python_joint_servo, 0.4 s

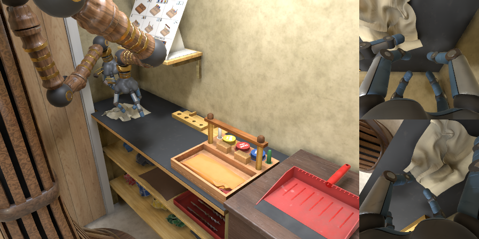R joints -18 57 -86 63 59 -76 86, 509 320 867, 0 4 -100, 100 -5 0, 44, tips 0 -32 179, 146 0 157, 0 31 179, -146 0 157. L joints 17 6 16 109 5 -98 -72, 575 515 927, 30 6 -95, -74 65 -19, 64, tips 0 42 179, 42 0 179, 0 -42 179, -42 0 179. Torso joints 523. Base. Camera -172 -1010 1531, 54 71 -46, 78 -63 -5
right.servo_j([-0.310, 0.987, -1.509, 1.105, 1.021, -1.324, 1.498])
right.gripper.move(0.044)
right.move_thumb(0.000, -0.032, 0.179)
right.move_index(0.146, 0.000, 0.157)
right.move_middle(0.000, 0.031, 0.179)
right.move_ring(-0.146, 0.000, 0.157)
left.servo_j([0.301, 0.107, 0.277, 1.909, 0.085, -1.712, -1.256])
left.gripper.move(0.064)
left.move_thumb(0.000, 0.042, 0.179)
left.move_index(0.042, 0.000, 0.179)
left.move_middle(0.000, -0.042, 0.179)
left.move_ring(-0.042, 0.000, 0.179)
torso.move(0.523)
base.move(0.000, 0.000, 0.000)

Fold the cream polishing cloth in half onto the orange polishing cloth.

right.servo_j([-0.312, 0.992, -1.511, 1.094, 1.027, -1.318, 1.491])
right.move_thumb(0.000, -0.033, 0.179)
right.move_index(0.145, 0.000, 0.158)
right.move_middle(0.000, 0.032, 0.179)
left.gripper.move(0.065)
left.move_ring(-0.043, 0.000, 0.179)
